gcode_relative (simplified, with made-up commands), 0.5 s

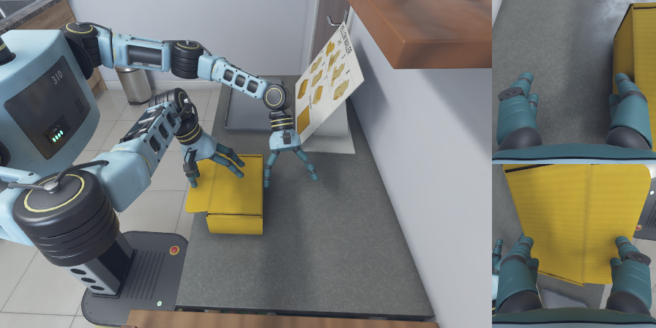R 449 6 960, 33 1 -94, -94 -3 -33, 112, tips 19 -66 131, 19 67 131, -19 67 131, -19 -66 131. L 643 31 922, 18 -63 -76, -98 -13 -12, 112, tips 18 66 131, 19 -66 131, -19 -66 131, -19 66 131. Base. Camera 586 -464 1494, -8 69 -72, 100 8 -4

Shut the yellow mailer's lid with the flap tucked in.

T1 G91 G1 X11.3 Y0.6 Z-10.1 A0.6 B-9.1 C0.2 S111.7
T1 M100 (index) 0.0 -1.2 0.6
T1 M100 (middle) 0.0 -1.0 0.5
T2 G91 G1 X0.0 Y0.0 Z0.0 A0.0 B0.0 C0.0 S111.2
